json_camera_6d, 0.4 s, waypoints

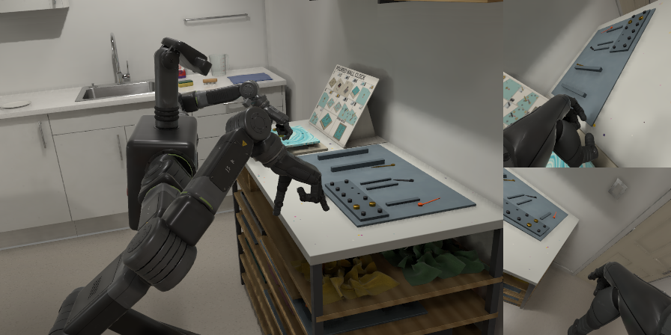R 110 87 1039, 7 93 36, 99 -10 6, 65, tips 15 -9 124, 15 99 126, 7 44 74, -10 40 66, -21 39 60. L 102 -101 1824, 7 93 36, -96 -4 29, 14, tips 17 -27 107, 17 -67 108, 6 -44 74, -10 -40 66, -22 -40 59. Base. Camera 645, -7 -93 -36
{"right": {"position": [0.110, 0.087, 1.039], "rotation": [-0.087, -0.354, 0.931, 0.994, -0.096, 0.056], "gripper": 0.065, "thumb": [0.015, -0.009, 0.124], "index": [0.015, 0.099, 0.126], "middle": [0.007, 0.044, 0.074], "ring": [-0.010, 0.040, 0.066], "little": [-0.021, 0.039, 0.060]}, "left": {"position": [0.102, -0.101, 1.824], "rotation": [-0.286, 0.364, -0.886, -0.955, -0.036, 0.293], "gripper": 0.014, "thumb": [0.017, -0.027, 0.107], "index": [0.017, -0.067, 0.108], "middle": [0.006, -0.044, 0.074], "ring": [-0.010, -0.040, 0.066], "little": [-0.022, -0.040, 0.059]}, "base": [0.000, 0.000, 0.000]}

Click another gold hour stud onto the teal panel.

{"right": {"position": [0.110, 0.087, 1.039], "rotation": [-0.087, -0.354, 0.931, 0.994, -0.097, 0.056], "gripper": 0.065, "thumb": [0.015, -0.009, 0.124], "index": [0.015, 0.103, 0.125], "middle": [0.007, 0.044, 0.074], "ring": [-0.010, 0.040, 0.065], "little": [-0.021, 0.039, 0.060]}, "left": {"position": [0.143, -0.069, 1.732], "rotation": [-0.287, 0.361, -0.887, -0.955, -0.034, 0.295], "gripper": 0.014, "thumb": [0.017, -0.027, 0.107], "index": [0.017, -0.067, 0.108], "middle": [0.006, -0.044, 0.074], "ring": [-0.010, -0.040, 0.065], "little": [-0.021, -0.039, 0.060]}, "base": [0.000, 0.000, 0.000]}
